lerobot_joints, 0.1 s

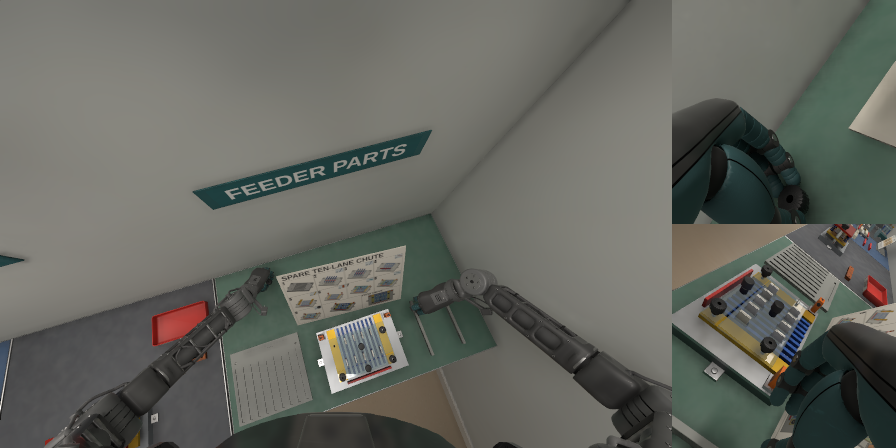R joints -6 59 -38 97 89 -59 -105, 247 -301 139, 0 0 -100, -38 93 0, 28, tips 15 25 124, 24 68 125, 7 69 125, -10 40 66. L joints -11 38 -38 82 -9 -20 49, 341 275 26, 0 0 -100, -98 21 0, 18, tips 15 -30 125, 24 -63 126, 6 -63 126, -10 -41 66. Torso joints 734. Base. Head 0 69. Camera 216 0 992, 36 0 -93, 0 -100 0
{"right_j1.pos": -6.0, "right_j2.pos": 59.0, "right_j3.pos": -38.4, "right_j4.pos": 97.3, "right_j5.pos": 89.2, "right_j6.pos": -59.5, "right_j7.pos": -105.1, "right_grip.pos": 29, "right_thumb_x.pos": 14.9, "right_thumb_y.pos": 25.4, "right_thumb_z.pos": 124.4, "right_index_x.pos": 23.8, "right_index_y.pos": 67.9, "right_index_z.pos": 125.4, "right_middle_x.pos": 6.7, "right_middle_y.pos": 68.6, "right_middle_z.pos": 125.1, "right_ring_x.pos": -10.2, "right_ring_y.pos": 40.1, "right_ring_z.pos": 65.8, "left_j1.pos": -11.1, "left_j2.pos": 37.7, "left_j3.pos": -38.0, "left_j4.pos": 82.5, "left_j5.pos": -9.1, "left_j6.pos": -19.7, "left_j7.pos": 49.1, "left_grip.pos": 19, "left_thumb_x.pos": 14.6, "left_thumb_y.pos": -29.6, "left_thumb_z.pos": 125.0, "left_index_x.pos": 24.2, "left_index_y.pos": -63.2, "left_index_z.pos": 125.7, "left_middle_x.pos": 6.5, "left_middle_y.pos": -62.7, "left_middle_z.pos": 125.5, "left_ring_x.pos": -10.0, "left_ring_y.pos": -40.6, "left_ring_z.pos": 65.7, "t1.pos": 734.2, "forward.pos": 0.0, "left.pos": 0.0, "turn_left.pos": 0.0, "pan.pos": 0.0, "tilt.pos": 68.8}

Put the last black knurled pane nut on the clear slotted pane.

{"right_j1.pos": -6.0, "right_j2.pos": 59.0, "right_j3.pos": -38.5, "right_j4.pos": 97.3, "right_j5.pos": 89.2, "right_j6.pos": -59.5, "right_j7.pos": -105.1, "right_grip.pos": 29, "right_thumb_x.pos": 14.8, "right_thumb_y.pos": 25.5, "right_thumb_z.pos": 124.4, "right_index_x.pos": 23.8, "right_index_y.pos": 68.4, "right_index_z.pos": 125.3, "right_middle_x.pos": 6.7, "right_middle_y.pos": 68.5, "right_middle_z.pos": 125.2, "right_ring_x.pos": -10.2, "right_ring_y.pos": 40.1, "right_ring_z.pos": 65.9, "left_j1.pos": -11.1, "left_j2.pos": 37.7, "left_j3.pos": -38.0, "left_j4.pos": 82.5, "left_j5.pos": -9.1, "left_j6.pos": -19.7, "left_j7.pos": 49.1, "left_grip.pos": 4, "left_thumb_x.pos": 15.6, "left_thumb_y.pos": -38.6, "left_thumb_z.pos": 122.0, "left_index_x.pos": 23.3, "left_index_y.pos": -61.2, "left_index_z.pos": 124.7, "left_middle_x.pos": 6.5, "left_middle_y.pos": -61.7, "left_middle_z.pos": 123.5, "left_ring_x.pos": -10.0, "left_ring_y.pos": -40.6, "left_ring_z.pos": 63.7, "t1.pos": 734.3, "forward.pos": 0.0, "left.pos": -0.1, "turn_left.pos": 0.0, "pan.pos": 0.1, "tilt.pos": 68.6}
